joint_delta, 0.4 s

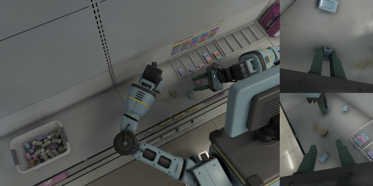R joints 110 30 -72 124 -108 61 -148, 426 51 1100, 30 70 -65, 92 -40 -1, 44. L joints 116 46 -82 98 -88 98 3, 520 246 1015, 1 0 -100, -76 -65 -1, 16. Torso joints 429. Base. Camera 177 485 2136, 30 -16 -94, -44 -90 1

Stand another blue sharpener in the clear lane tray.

L509498506496508512500496 B500500500
